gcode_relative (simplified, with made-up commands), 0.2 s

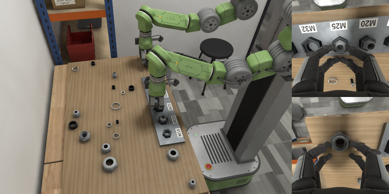R 506 -228 44, 0 0 -100, 4 100 0, 49, tips 19 -32 147, 18 32 146, -18 32 146, -18 -32 146. L 525 108 55, 1 -1 -100, 10 99 -1, 21, tips 18 18 146, 18 -19 147, -18 -8 143, -18 6 143. Base. Camera 707 789 832, -14 -68 -72, -98 19 1

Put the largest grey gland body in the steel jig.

T1 G91 G1 X-0.1 Y0.0 Z-0.3 A0.0 B-0.2 C0.0 S32.1
T1 M100 (thumb) 0.0 8.8 0.0
T1 M100 (index) 0.0 -8.7 0.0
T1 M100 (middle) 0.0 -9.2 0.0
T1 M100 (ring) 0.0 8.7 0.0
T2 G91 G1 X0.2 Y-0.1 Z1.0 A0.0 B0.0 C0.0 S6.7
T2 M100 (thumb) 0.0 7.7 2.6
T2 M100 (index) 0.0 -11.2 4.1
T2 M100 (middle) 0.0 -1.5 0.5
T2 M100 (ring) 0.0 1.8 0.5
